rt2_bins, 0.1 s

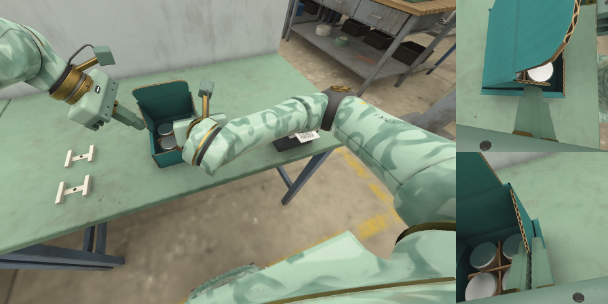R 533 -61 106, 87 -3 -49, -5 -100 -3, 2. L 540 77 129, -1 -50 -87, -98 16 -8, 0. Base. Head -20 54. Camera 189 -25 422, 55 -20 -81, -34 -94 0

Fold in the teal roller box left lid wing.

0 127 128 125 128 118 129 254 126 129 125 128 128 128 255 128 128 128 128 128
